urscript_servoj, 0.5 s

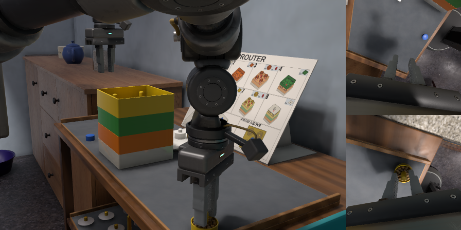R joints 119 61 -131 126 -70 2 31, 398 -410 46, 0 0 -100, -87 -50 0, 25. L joints 131 31 -112 122 -71 29 -76, 442 212 215, 0 0 -100, -97 -26 0, 25. Torso joints 644. Camera 99 -833 341, 47 85 -24, 88 -48 1
servoj([2.0758, 1.0647, -2.2855, 2.1981, -1.2245, 0.0397, 0.5327]) # right
rq_move(196) # right
servoj([2.2783, 0.5405, -1.9607, 2.1244, -1.2476, 0.5029, -1.3349]) # left
rq_move(196) # left
set_torso([0.644])

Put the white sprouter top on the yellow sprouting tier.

servoj([2.0807, 1.0659, -2.2840, 2.2028, -1.2285, 0.0430, 0.5363]) # right
rq_move(254) # right
servoj([2.2767, 0.5364, -1.9596, 2.1217, -1.2469, 0.5029, -1.3331]) # left
rq_move(150) # left
